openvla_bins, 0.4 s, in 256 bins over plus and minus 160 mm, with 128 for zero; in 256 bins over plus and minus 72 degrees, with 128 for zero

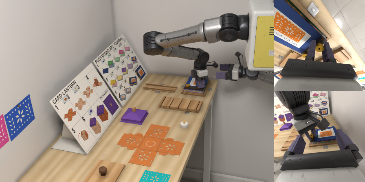R 464 -110 2220, -92 -7 37, 36 -47 81, 94. L 354 -37 2242, 6 88 47, 25 45 -86, 23. Base. Camera 1937, -6 -88 -47

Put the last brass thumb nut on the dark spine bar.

128 128 128 128 128 128 255 128 131 130 128 128 128 2 128 128 128
